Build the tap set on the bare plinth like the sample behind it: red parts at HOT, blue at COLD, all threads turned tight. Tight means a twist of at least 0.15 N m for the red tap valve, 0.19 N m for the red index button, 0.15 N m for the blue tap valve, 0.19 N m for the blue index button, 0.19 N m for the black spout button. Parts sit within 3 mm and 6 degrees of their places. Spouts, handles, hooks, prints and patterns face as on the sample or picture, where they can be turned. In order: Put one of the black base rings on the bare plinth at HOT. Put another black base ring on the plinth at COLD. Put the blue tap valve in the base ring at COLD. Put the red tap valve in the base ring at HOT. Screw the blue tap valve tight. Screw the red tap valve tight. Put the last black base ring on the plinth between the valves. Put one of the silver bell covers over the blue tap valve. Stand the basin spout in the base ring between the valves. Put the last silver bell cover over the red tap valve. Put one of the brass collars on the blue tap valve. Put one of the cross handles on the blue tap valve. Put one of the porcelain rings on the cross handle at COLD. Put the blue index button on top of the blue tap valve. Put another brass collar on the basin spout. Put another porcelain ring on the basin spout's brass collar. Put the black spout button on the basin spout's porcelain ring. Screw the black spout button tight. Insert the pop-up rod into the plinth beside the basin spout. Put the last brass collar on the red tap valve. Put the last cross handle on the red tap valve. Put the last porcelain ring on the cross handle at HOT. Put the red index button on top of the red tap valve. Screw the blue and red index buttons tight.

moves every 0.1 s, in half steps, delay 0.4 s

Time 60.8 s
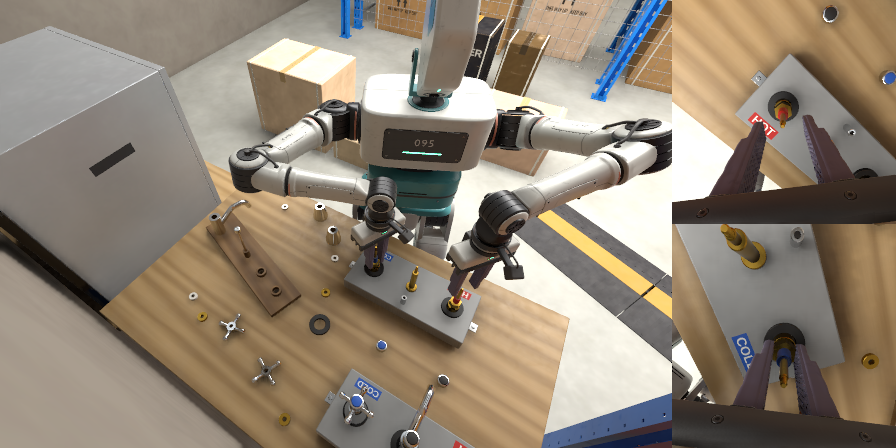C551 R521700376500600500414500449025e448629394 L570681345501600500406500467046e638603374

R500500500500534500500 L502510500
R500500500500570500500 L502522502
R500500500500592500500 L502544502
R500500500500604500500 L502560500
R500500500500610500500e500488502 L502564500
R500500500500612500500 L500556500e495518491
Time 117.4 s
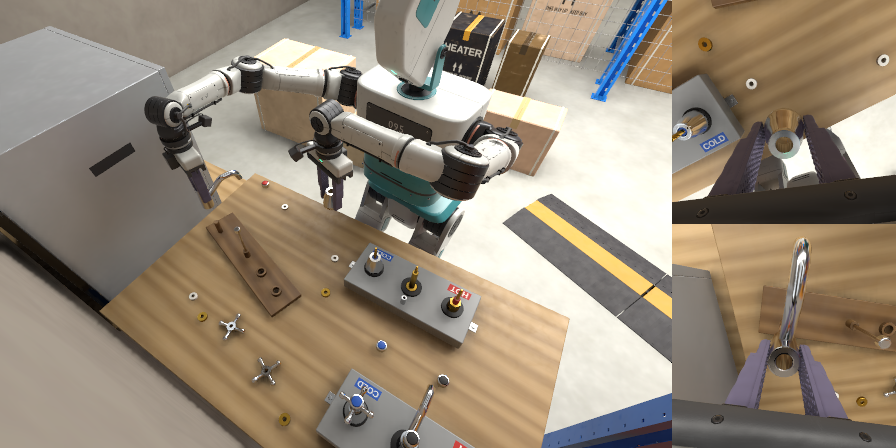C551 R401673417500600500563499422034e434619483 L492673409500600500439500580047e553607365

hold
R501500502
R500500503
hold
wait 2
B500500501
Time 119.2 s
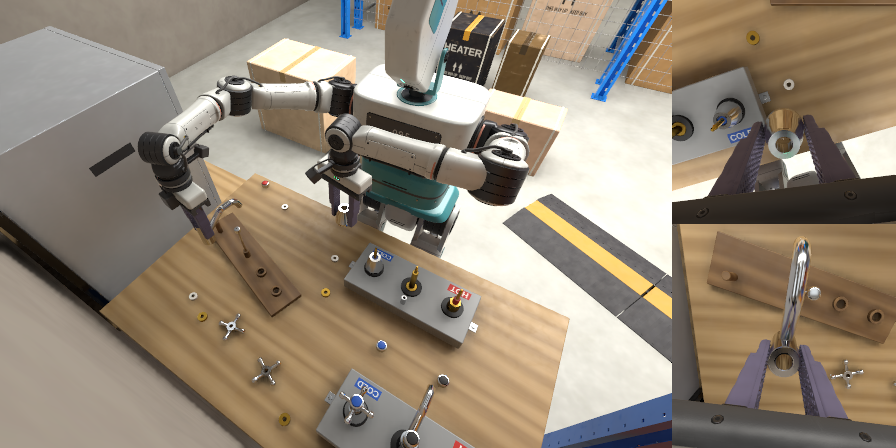C551 R414673374500600501579500439034e431619442 L504673389500600500422500563047e576607359

R497498505 B505500525
L499498502
R497496505
R497496505499500498500
R501496502
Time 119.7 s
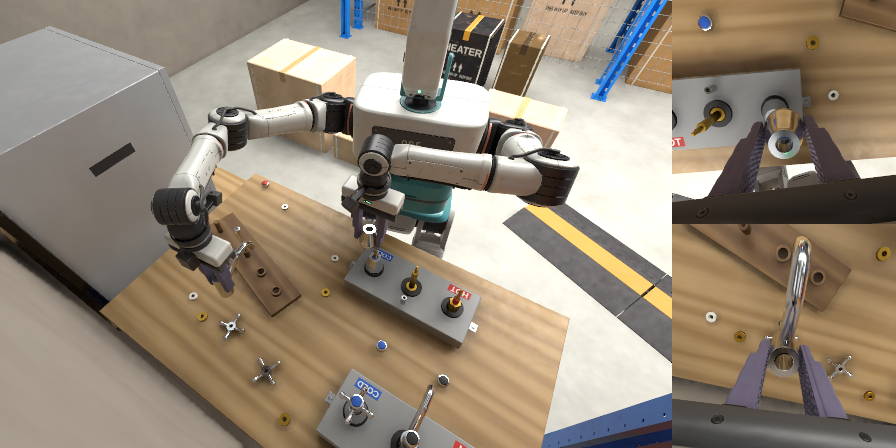C551 R431673344500600501589501455034e434619417 L517673375499600500412499547047e591607359

L500500500
hold
hold
L499500498
L497502488
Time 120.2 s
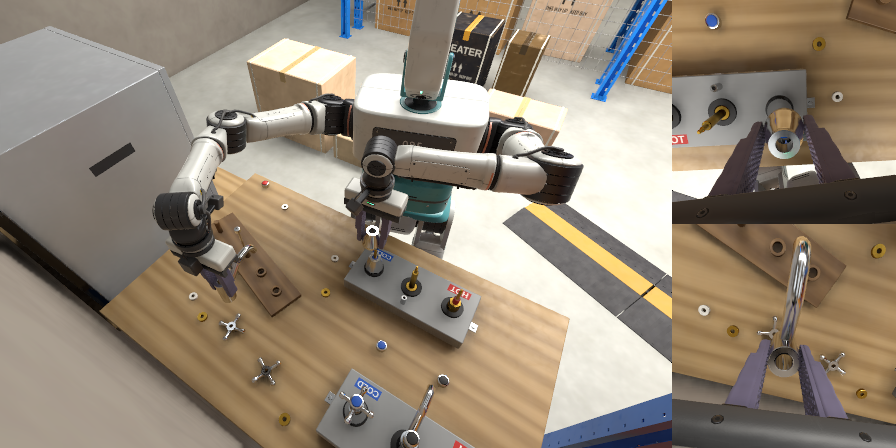C551 R432672342500600500590500457034e433619416 L518673374500600500411500546047e592607360

R502498501 L491506476
R513496503 L486512450
R528496505 L486516427
R557494509 L497520409
R580492513 L511522406
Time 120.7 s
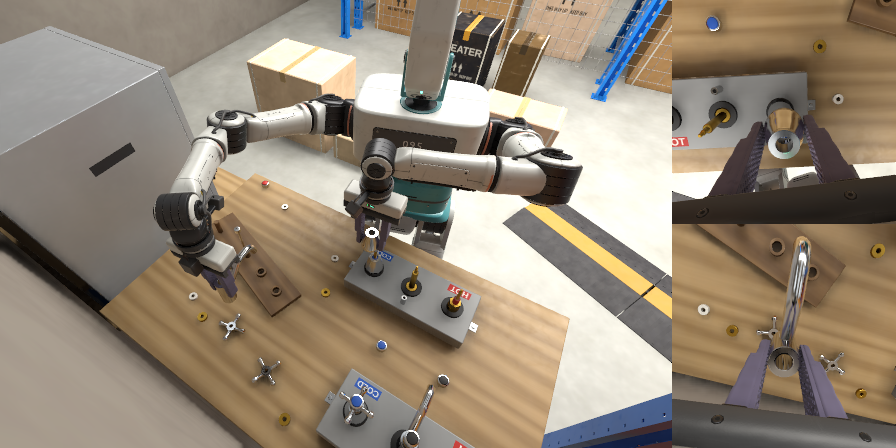C551 R433672342500600500590500457034e433619416 L517674371500600500411500546047e591608359

R594490517502502499500 L528522407
R600490517 L543522411
R602490517501502498500 L556522420
R604490516501502498500 L570522432e557510488
R603490519501502498500 L580522446e568508491
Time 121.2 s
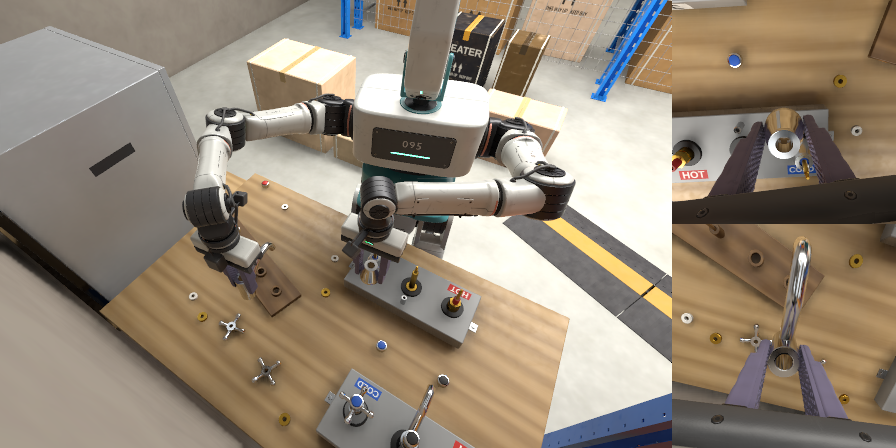C551 R446672344500600500590500456034e433619417 L517679351500600501411500546047e591614357

R603490519 L588522457e575510493
R603492519502502499500 L592524464
R600492517 L594522465
R600490517501502498500e540480472 L594522465
R602490517501504498500e546478471 L592522466
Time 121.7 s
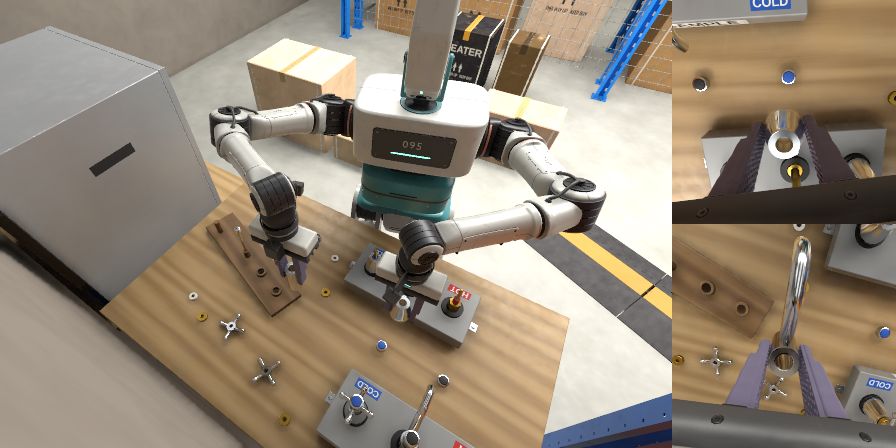C551 R474670349500600500589500454034e437616413 L535685332499600500411499546047e605619353

R600492517e550480469 L593522468
R602492517501502498500 L593522468
R600490517501502498500 L588522467
R600490517502502499500 L579518470
R600492517 L558512477
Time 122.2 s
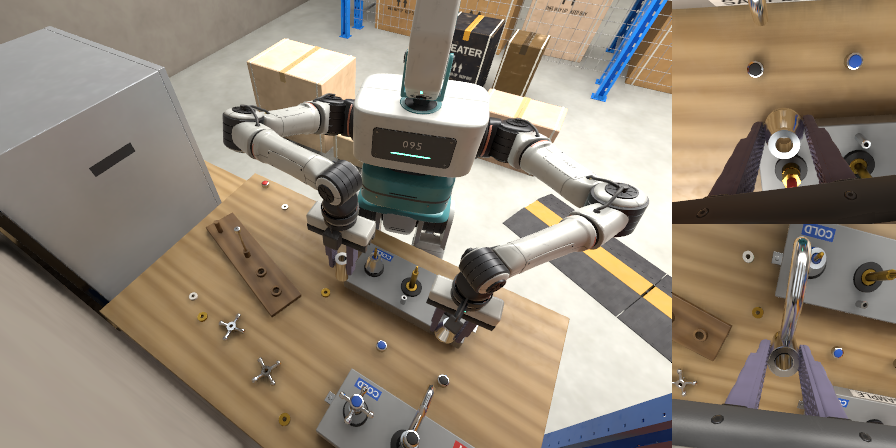C551 R505668354500600501588500452034e450610404 L563693321499600500411499546047e630624355

R600494517501502498500 L535508486
R594500515 L515502494
R583508514
R557516511 L500498500
R529518506
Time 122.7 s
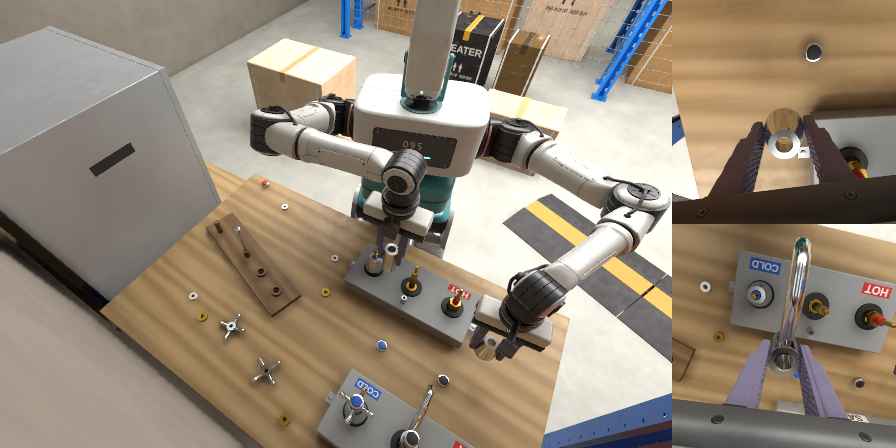C551 R530666358500600501587500451034e464607397 L580697314499600500411499546047e641627358

R509512502
hold
hold
hold
hold
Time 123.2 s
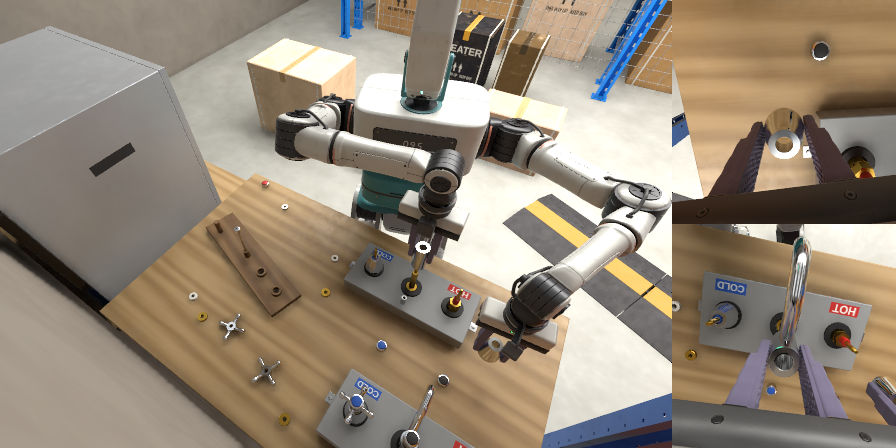C551 R546670360501600501587500450034e477607393 L582697314500600500411500546047e642628359

hold
R498496501
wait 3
R499502502
R498506501
R498514501
R500524500
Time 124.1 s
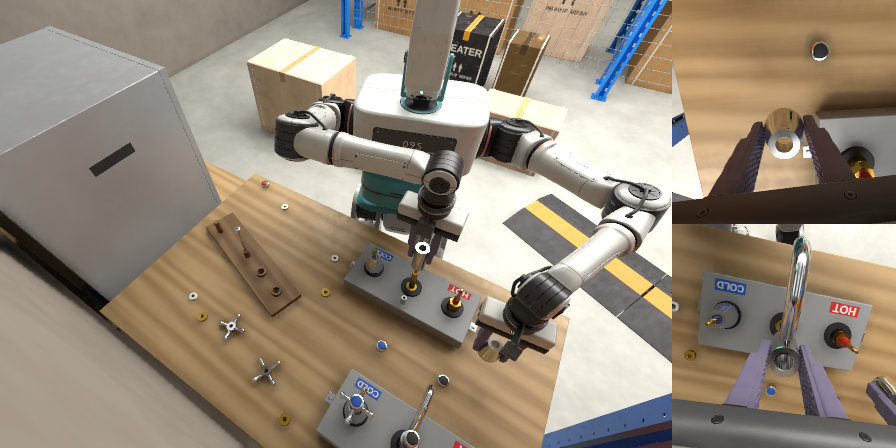C551 R545670360501600501587499450034e477607393 L582697314500600500411500546047e642628359

R501528502
R501526502
R500514500
hold
hold
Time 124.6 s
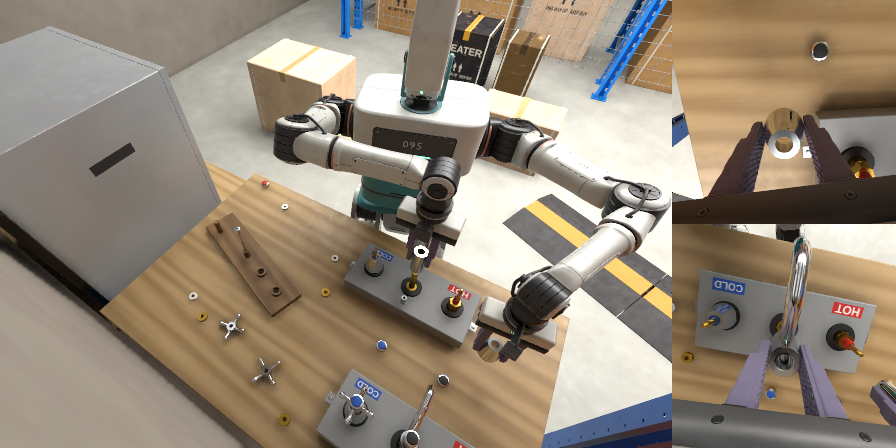C551 R545675360501600501587500450034e476608392 L582697314500600500411500546047e642628359

hold
R501500502
R501502502
R501506502
R500508500
R500508500
R500508500
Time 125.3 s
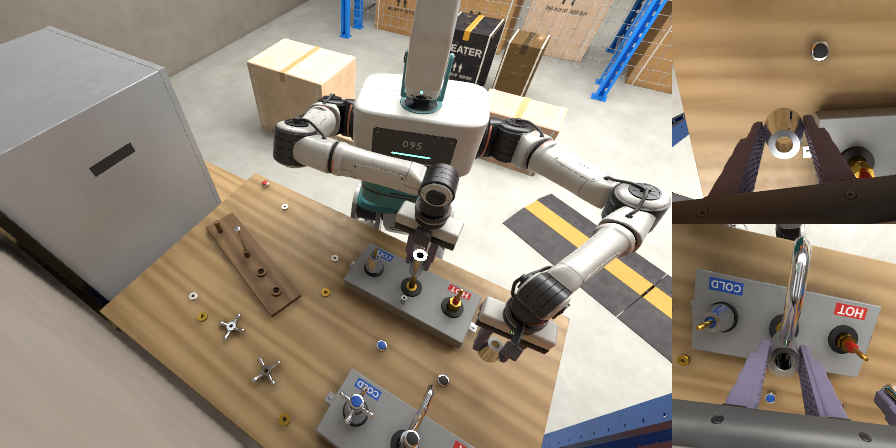C551 R545678360501600501587499450034e476610391 L582697314500600500411500546047e642628359

R501510502
R501510502
R500508500
R500508500
R501510502
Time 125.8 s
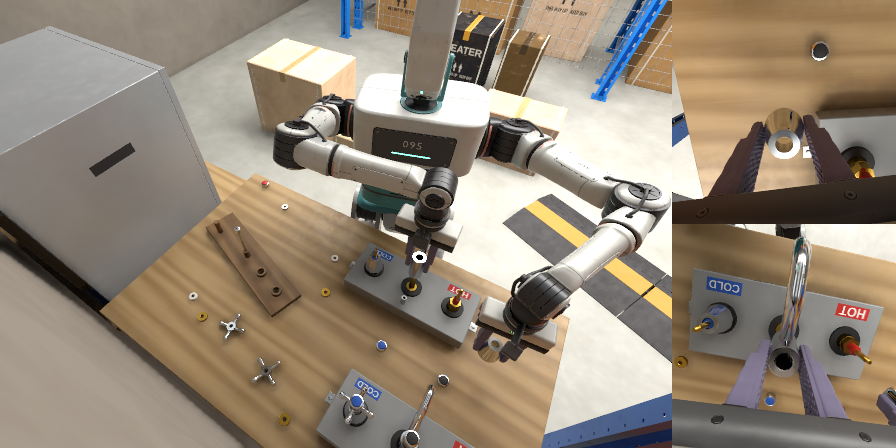C551 R545681360502600501587499450034e476611391 L582697314500600500411500546047e642628359

R501510502
R500508500
R500508500
R501510502
R501510502
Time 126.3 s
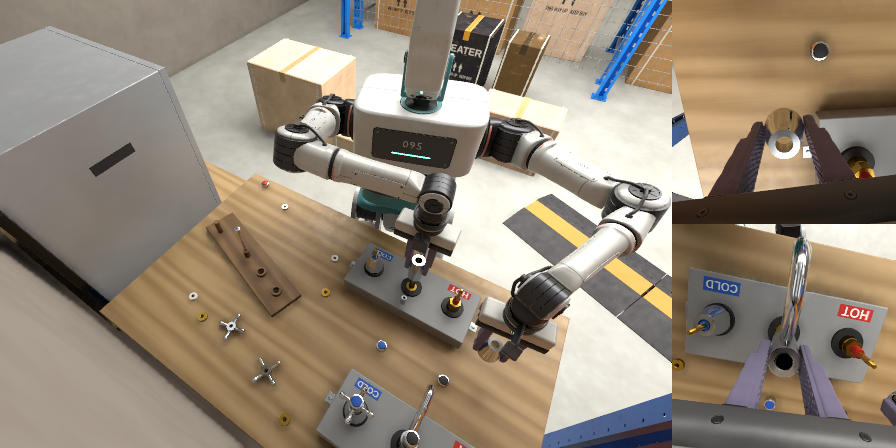C551 R545683360501600501587499450034e476613390 L582697314500600500411500546047e642628359

R500508500
R498508501
R500508500
R501510502
R501510502
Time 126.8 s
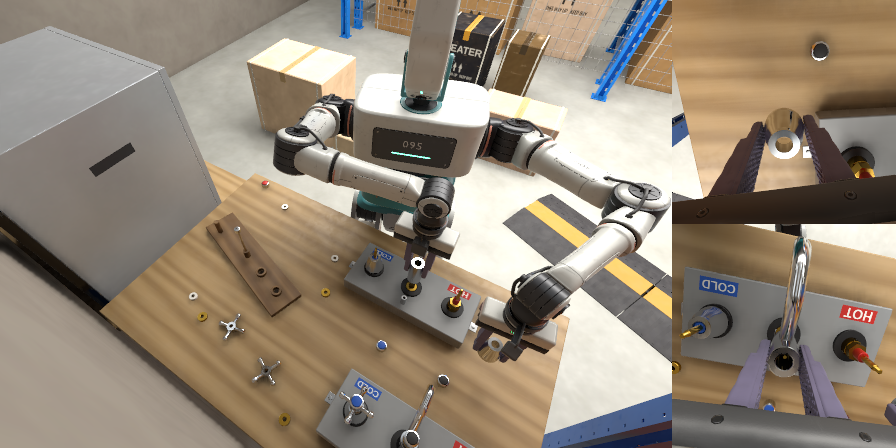C551 R545687360501600501587499450034e476614390 L582697314500600500411500546047e642628359

R500508500
R498508501
R501510502
R501510502
R501510502
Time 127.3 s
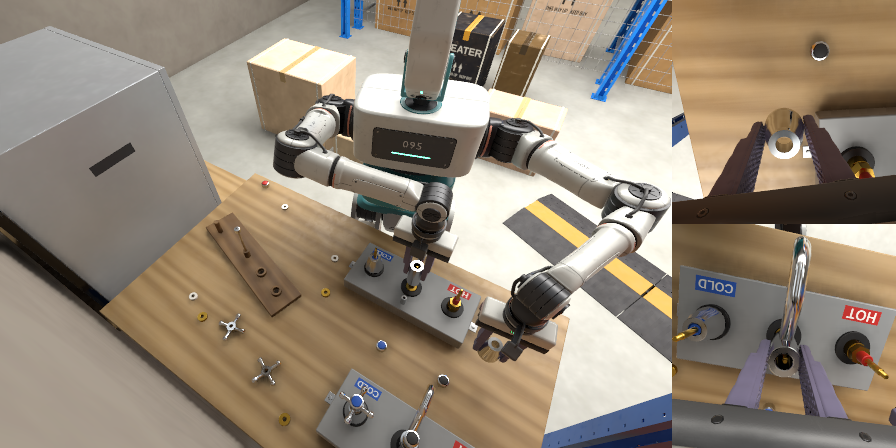C551 R545690360501600501587499450034e476616389 L582697314500600500411500546047e642628359

R498508501
R498508501
R501510502
R501510502
R499510502
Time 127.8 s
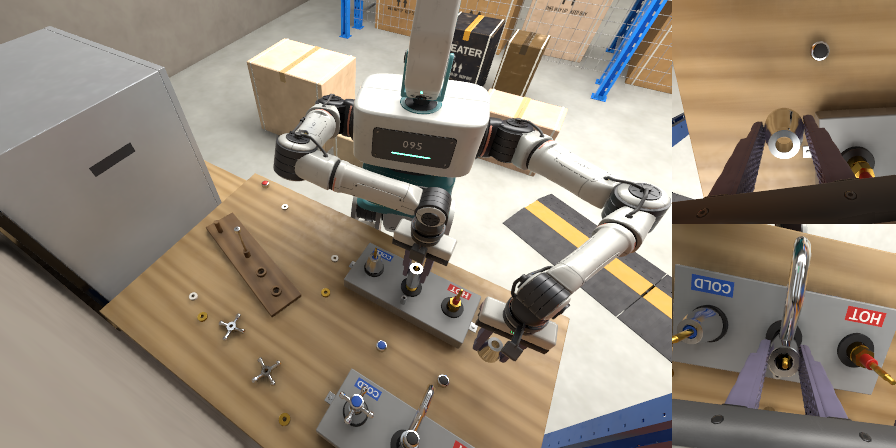C551 R545693360501600501587499450034e476617389 L582697314500600500411500546047e642628359

R499508502
R499508502500500500520
R499506502
R500500500
R500498500
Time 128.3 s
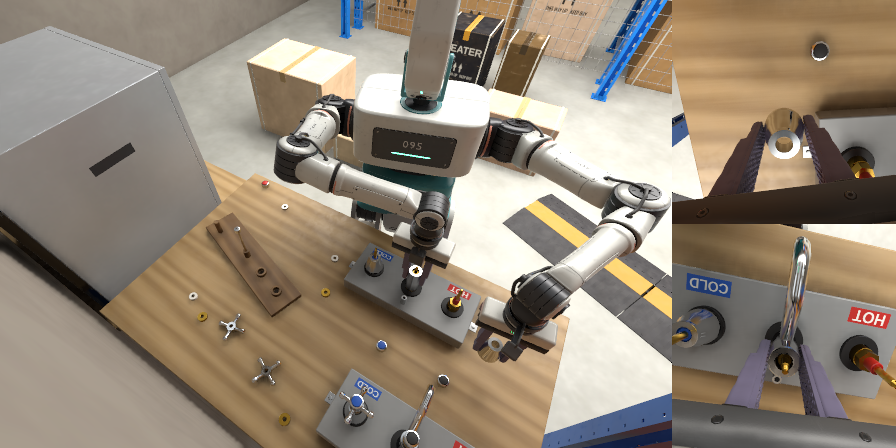C551 R545696360502600501587499450034e476618389 L582697314500600500411500546047e642628359

hold
hold
R500500500
hold
hold
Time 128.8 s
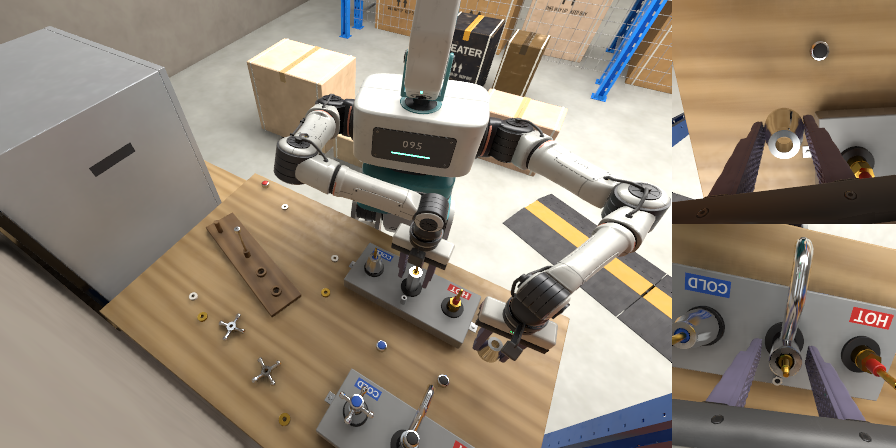C551 R545697360501600501587499450054e476619388 L582697314500600500411500546047e642628359

R500490500
R500474500
R500446500
R498420501501500502490
R492418502 L498492507
R482436501500500500500 L494484514
R454466500500504500500 L488466530
R426498502500508500500 L482450547
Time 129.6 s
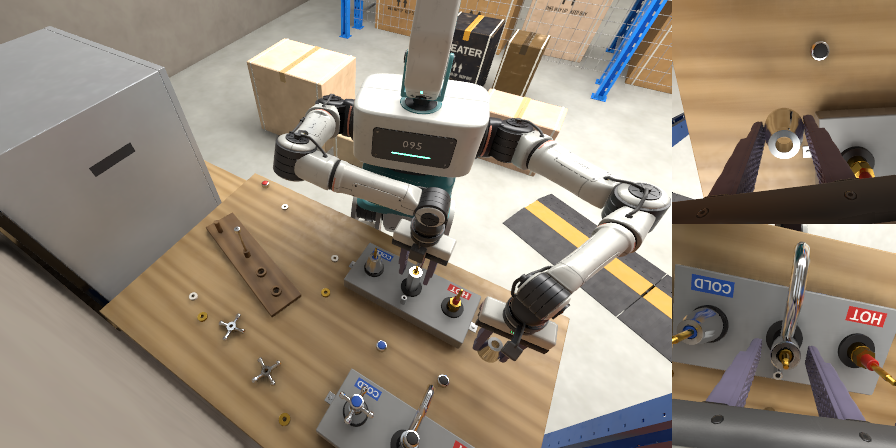C551 R545688360501600501587499450054e476614390 L582697314500600500411500546047e642628359

R407524503500514500500 L477436558
R402542505501520502500 L475432565
R403550502501522502500 L474434570
R405554502501522502500 L471438573
R405556504501520502500 L474454570e493470506
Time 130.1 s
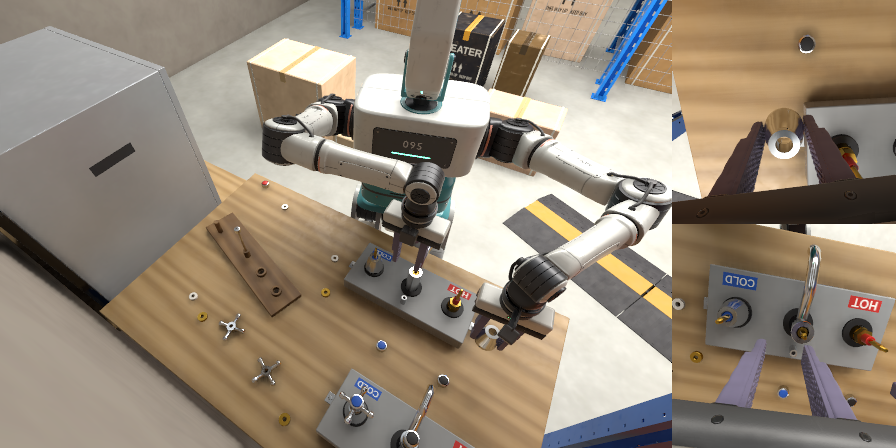C551 R533678361501600501584499446044e463611396 L579689322500600499411500546047e644623361

R405558504499520502500 L478474560e493476504
R407560501499522502500 L485506542
R411560502501520502500 L491534521
R430560501500514500500 L496554507
R452562501500508500500 L499560502
